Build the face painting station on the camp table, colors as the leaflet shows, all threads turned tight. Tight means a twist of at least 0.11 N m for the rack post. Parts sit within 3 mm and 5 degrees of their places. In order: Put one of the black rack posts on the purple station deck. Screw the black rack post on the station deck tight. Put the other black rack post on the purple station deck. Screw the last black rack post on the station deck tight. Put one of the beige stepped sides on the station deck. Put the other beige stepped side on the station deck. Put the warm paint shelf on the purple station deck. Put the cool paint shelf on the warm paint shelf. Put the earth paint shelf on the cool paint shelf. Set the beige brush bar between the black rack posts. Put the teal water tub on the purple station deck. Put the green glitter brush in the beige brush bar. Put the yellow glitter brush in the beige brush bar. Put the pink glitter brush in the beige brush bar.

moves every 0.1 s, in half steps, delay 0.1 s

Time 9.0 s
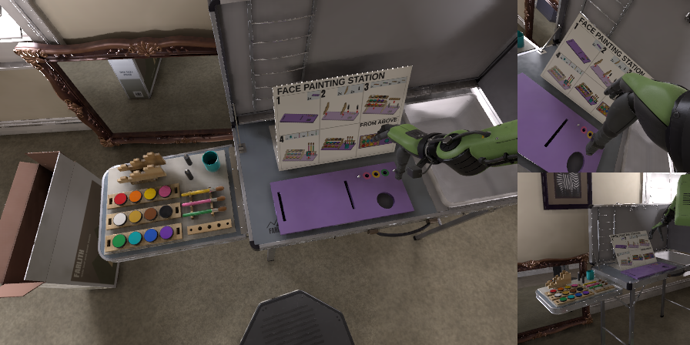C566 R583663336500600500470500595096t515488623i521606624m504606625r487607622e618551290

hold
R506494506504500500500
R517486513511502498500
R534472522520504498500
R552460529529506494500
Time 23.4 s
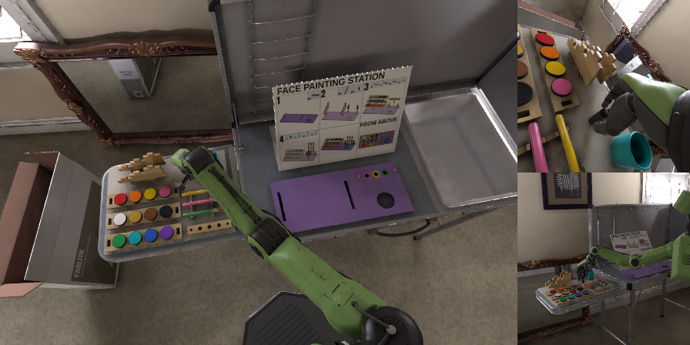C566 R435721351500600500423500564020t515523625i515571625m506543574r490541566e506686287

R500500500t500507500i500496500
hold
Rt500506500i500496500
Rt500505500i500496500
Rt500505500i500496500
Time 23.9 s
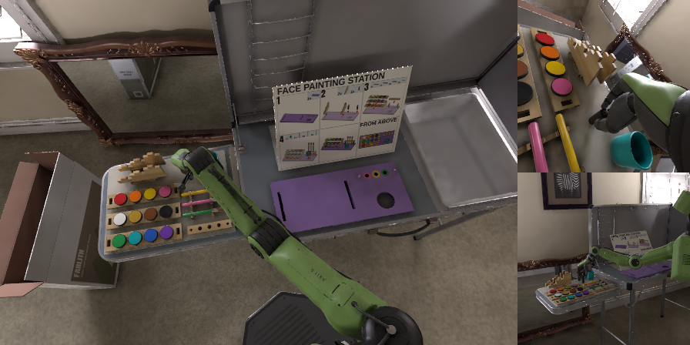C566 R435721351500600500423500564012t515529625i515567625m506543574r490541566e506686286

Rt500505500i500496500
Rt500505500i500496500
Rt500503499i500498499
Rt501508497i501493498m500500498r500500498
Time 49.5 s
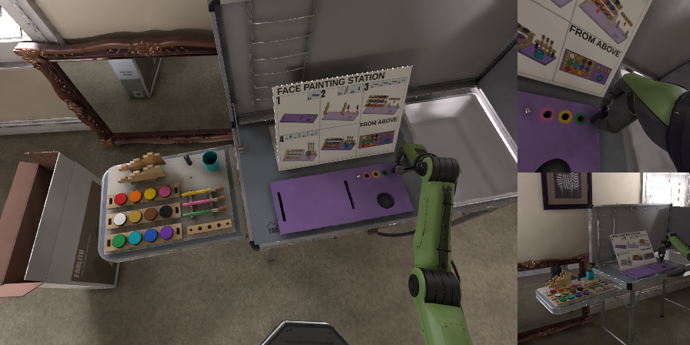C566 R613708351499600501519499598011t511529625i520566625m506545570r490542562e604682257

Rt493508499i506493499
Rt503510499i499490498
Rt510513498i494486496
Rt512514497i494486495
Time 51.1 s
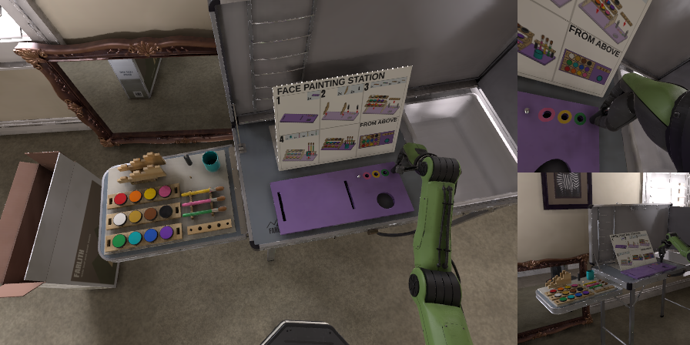C566 R613708351500600501519499598007t516532625i515563625m507545570r490542562e604682257

Rt495498500i505502500
Rt489501500i510498500
Rt487506500i513495500
Rt491507500i509493500
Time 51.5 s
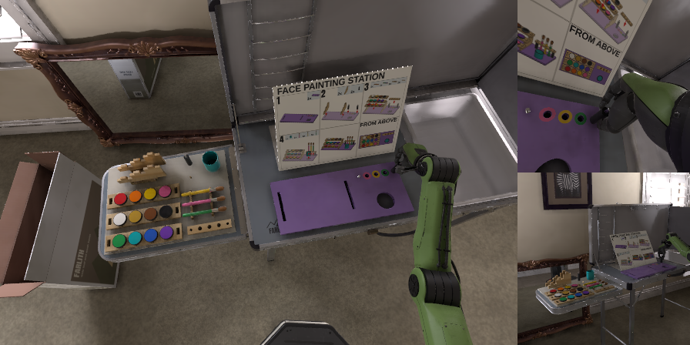C566 R613708351499600501519499598010t508530624i523565624m506545570r490542562e604682257

Rt499509499i502492499
Rt507512498i495488497
Rt511514497i493486495
Rt513510499i495491497
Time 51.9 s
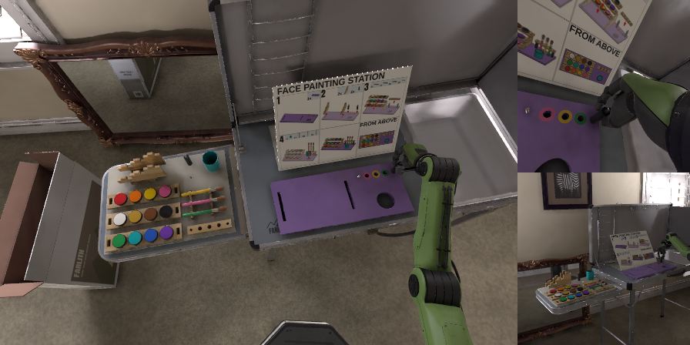C566 R613708351500600501520500598000t504538624i526556624m506545570r490542562e604682257

hold
Rt513510497i496491496
Rt512512496i495490495
Rt512513496
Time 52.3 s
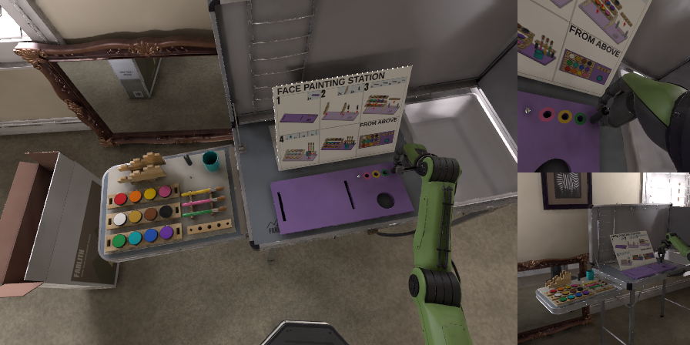C566 R613708351500600501519499598000t507536625i524558625m506545570r490542562e604682257

Rt512514495i495488495
hold
Rt510516494
hold
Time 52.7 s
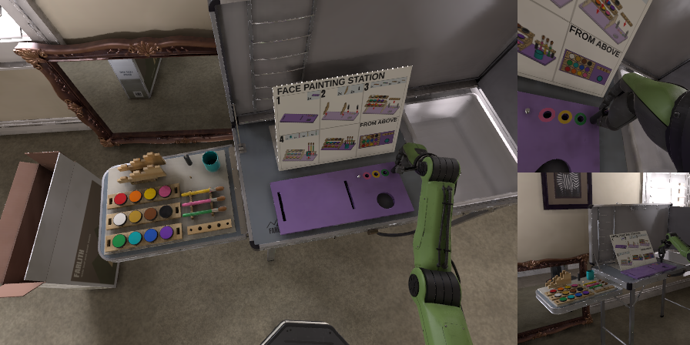C566 R613708351500600501519499598005t513533625i518561625m506545570r490542562e604682257

Rt503500499i498502500
Rt502497500i498504500
Rt501496500i498505500
Rt497497500i502503500
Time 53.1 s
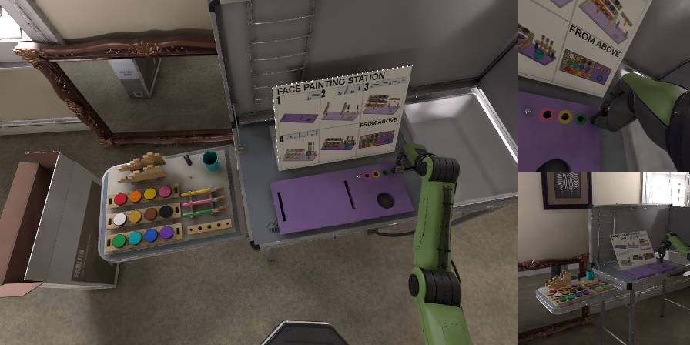C566 R613708351500600501519499598008t516531625i516564625m506545570r490542562e604682257

Rt491500500i508500500
Rt487504500i512496500
Rt488507500i511494500
Rt495508499i505493499
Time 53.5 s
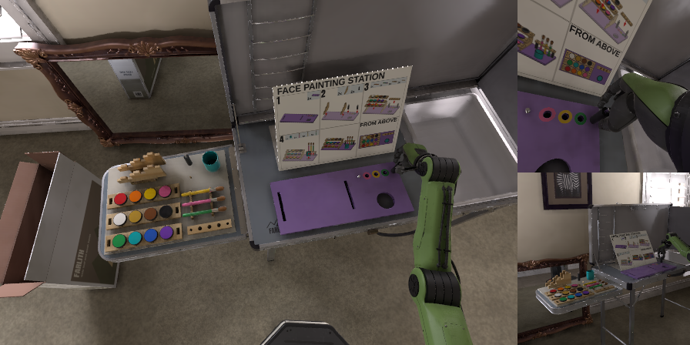C566 R613708351500600501519499598008t505531625i526564625m506545570r490542562e604682257

Rt505511498i498490497
Rt511514498i493486496
Rt513509499
Ri495491497
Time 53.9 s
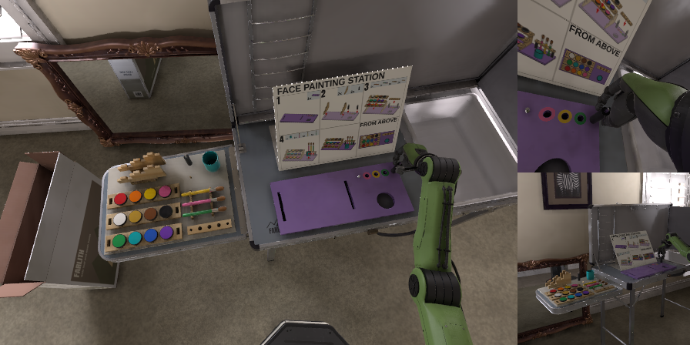C566 R613708351500600501520499598000t504538624i526556624m506545570r490542562e604682257

Rt513510498
Rt513511496i496490495
Rt512513496i495490495
Rt512513495i495489495
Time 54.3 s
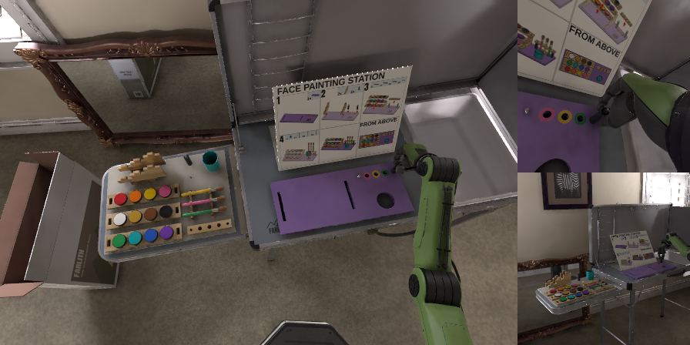C566 R613708351500600501519499598001t508535625i523559625m506545570r490542562e604682257

Rt511515495
Rt511516494i498486495
hold
Rt504500499i498501500
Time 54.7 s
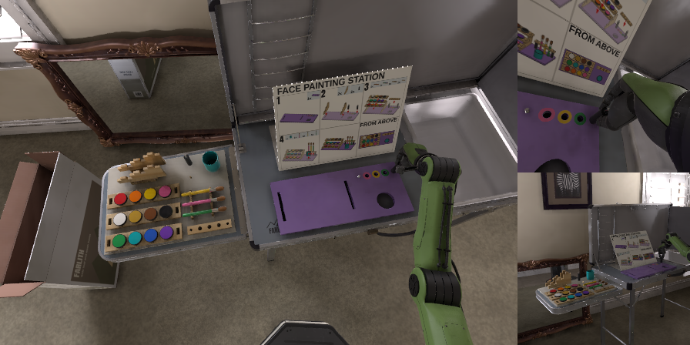C566 R613708351500600501519499598005t514533625i517561625m506545570r490542562e604682257

Rt502498499i499503499
Rt502496499i499505499
Rt499497500i500503500
Rt493499500i505501500
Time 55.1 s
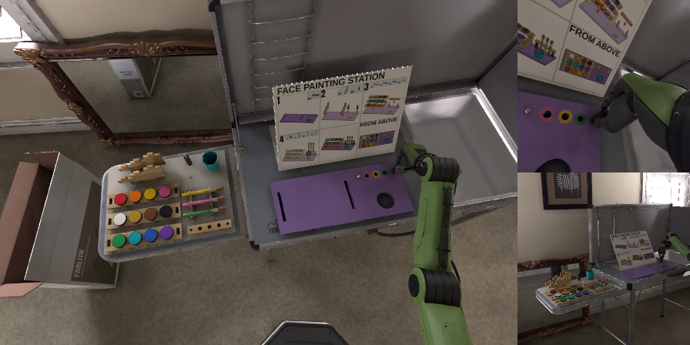C566 R613708351500600501519499598010t517530624i516565624m507545570r490542562e604682257

Rt488503500i511497500
Rt487506500i513494500
Rt492507500i508493500
Rt500509500i500491499
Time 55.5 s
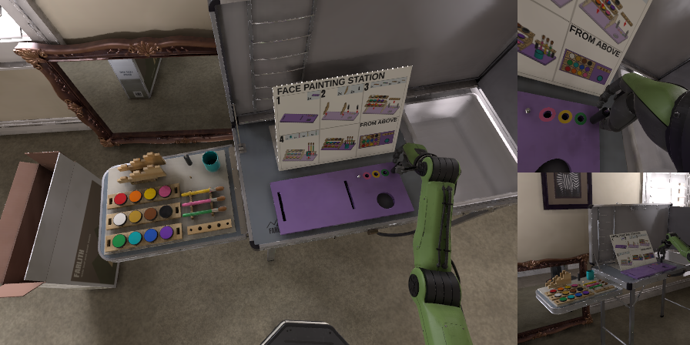C566 R613708351500600501519499598006t503533624i528562625m506545570r490542562e604682257

Rt508513498i494487496
Rt512514497i493486495
Rt513509499i495491497
Rt513509499
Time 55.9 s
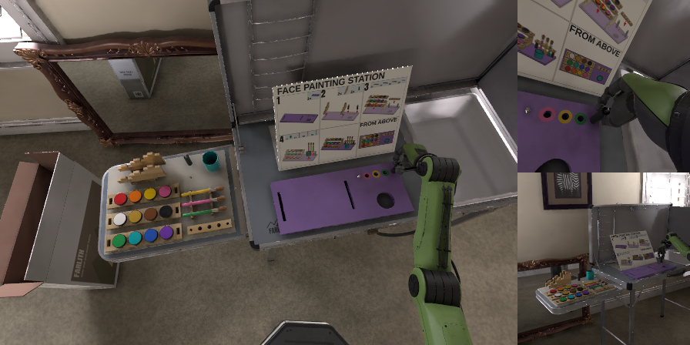C566 R613708351500600501519499598000t504539624i525556624m506545570r490542562e604682257

Rt513510498i496491496
Rt512512496i496490495
Rt512513495i495489495
Rt512514494
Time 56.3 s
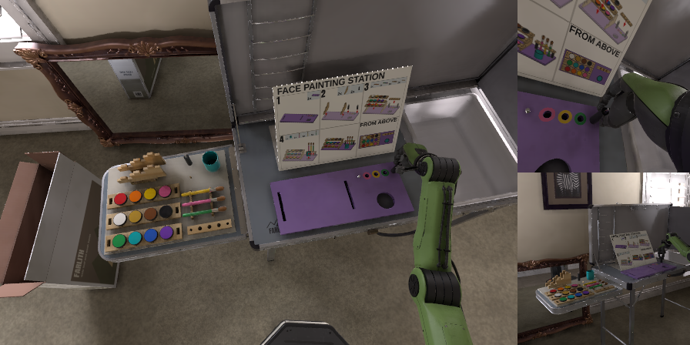C566 R613708351500600501519499598002t508535625i523559625m506545570r490542562e604682257

Rt511515494i496487495
hold
Rt508517494
Rt502514496i501488496
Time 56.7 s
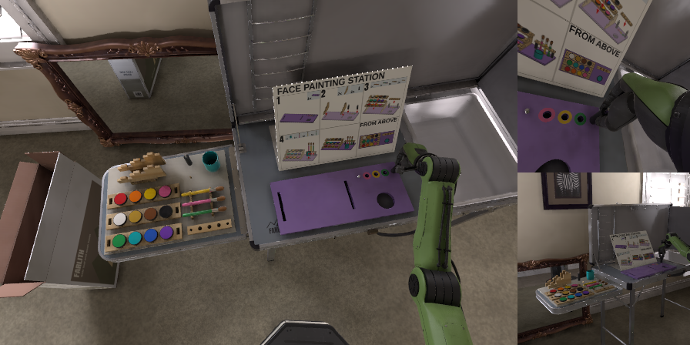C566 R613708351500600501519499598005t515533625i516561625m506545570r490542562e604682257

Rt501505498i500497498
Rt501497500i500505500
Rt501496500i499505500
hold
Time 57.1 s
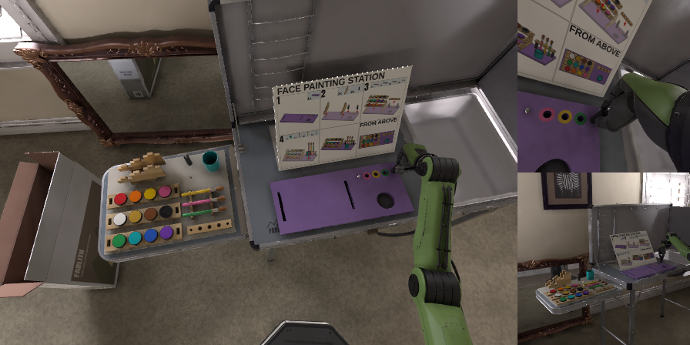C566 R613708351500600501519499598008t516531625i516564624m507545570r490542562e604682257

Ri500502500
Rt499499500
Rt500501500
Rt500499500i500499501m500500502r500500501
Rt499499500m500499504r500499504
hold
Rt499506500i500495500m500499503r500499503
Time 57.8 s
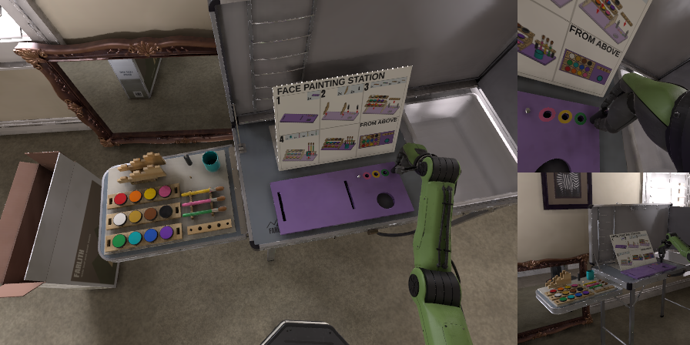C566 R613708351500600501519499598012t516529625i515567626m507544571r490541563e604682257

Ri500494500
Rt500506500i500494500
Rt500502499i500497499
Rt501507497i501492497m500500499r500500499
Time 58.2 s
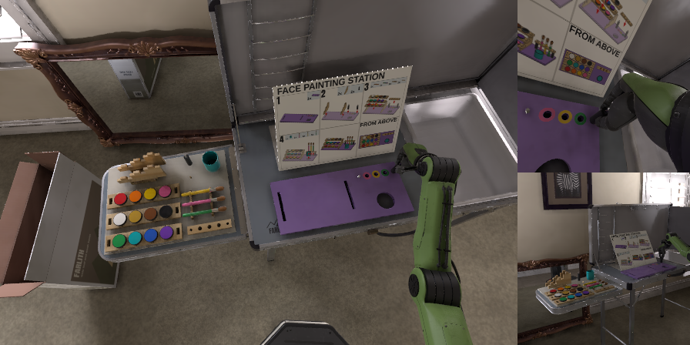C566 R613708351500600501519499598006t515532625i515563626m507543574r490540566e604682257

Rt501513496i502487496m500500497r500500497
Rt501515495i502485495
Rm500500497r500500497
Rm500500497r500500497
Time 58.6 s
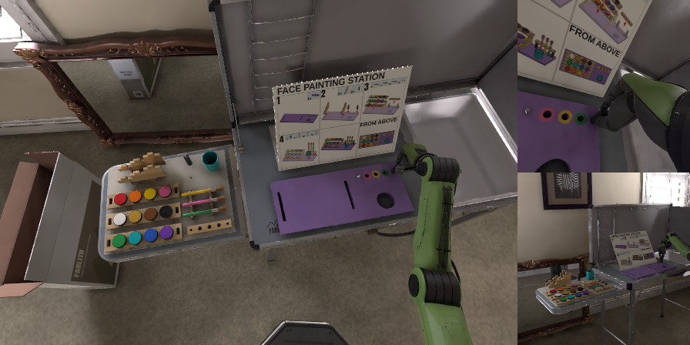C566 R613708351500600501519499598004t515533624i515562625m507543572r490540563e604682257

Rm500500497
Rm500500497r500500497
hold
Rm500500497r500501497
hold
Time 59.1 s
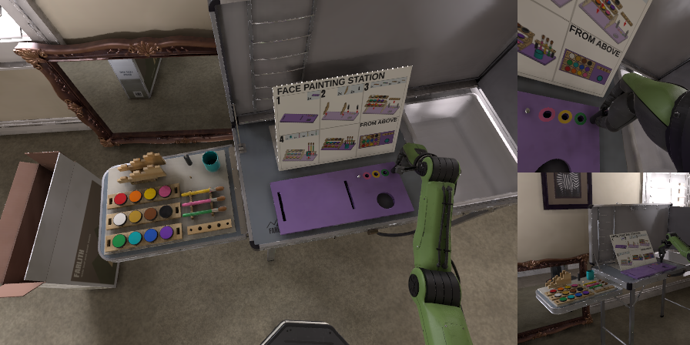C566 R613708351500600501519499598004t515533624i515562625m507543568r490540559e604682257

Rm500500497r500501498
hold
Rm500501498r500501499
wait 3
Rt501511497i502489497m500500501r500500501
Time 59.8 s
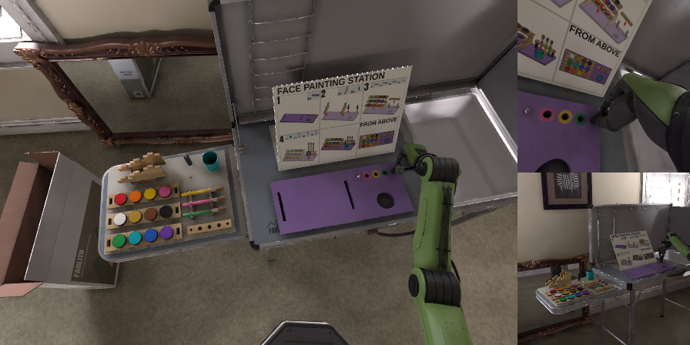C566 R613708351500600501519499598005t515533624i515562625m507545564r490542556e604682257

Rt500498500i500502500m500500502r500499502
Rt499495500i500505500m500500503
Rt495496500i504504500m500500503r500499502
Rt491500500i509500500r500500502
Rt488505500i512495500m500500502r500500502
Rt490507500i510494500r500500502
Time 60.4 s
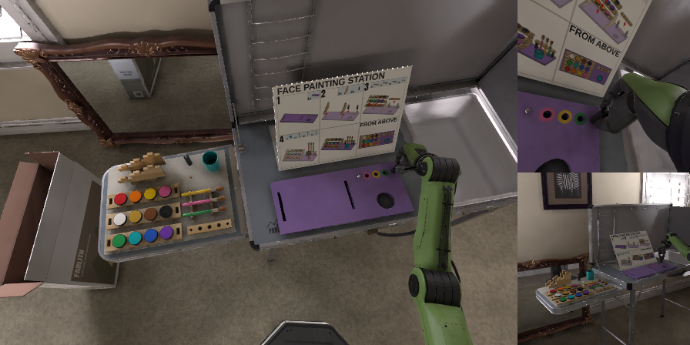C566 R613708351500600501520499598011t510529624i520566626m507544567r490541559e604682257

Rt497508500i503492499m500500502
Rt506512499i496489498r500500501
Rt512514497i493485495r500500501
Rt514509499i495490497
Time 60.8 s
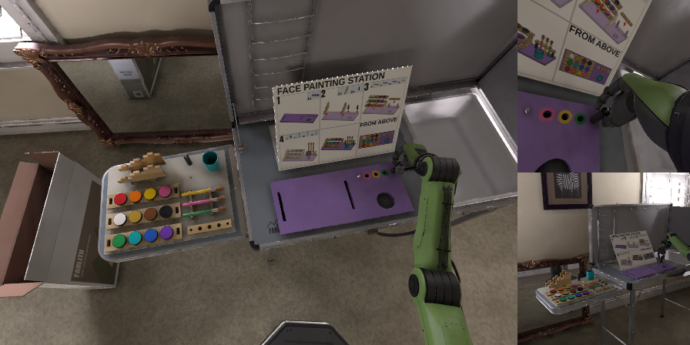C566 R613708351500600501520499598000t503538625i527557625m507544569r490541561e604682257

Rt513509498m500500501
Ri496491496
Rt512511496i495490495
Rt512512496r500500501
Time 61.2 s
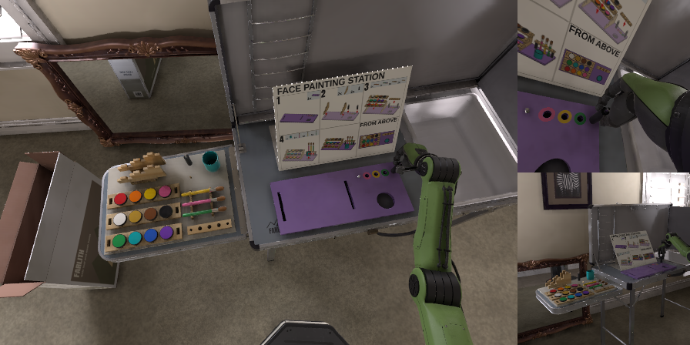C566 R613708351500600501520499598000t506537625i525557626m507544570r490541562e604682257

Rt512513495i495488495
Rt512515495i496487495
Rt511516494
hold
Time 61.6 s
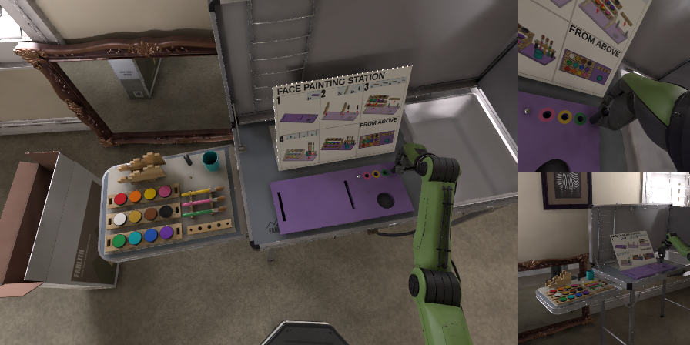C566 R613708351500600501519499598004t510534625i519561626m507544570r490541563e604682257

Rt504500499i498501500
Rt503497500i498504500
Rt502496500i498505500
Rt498497500i501503500
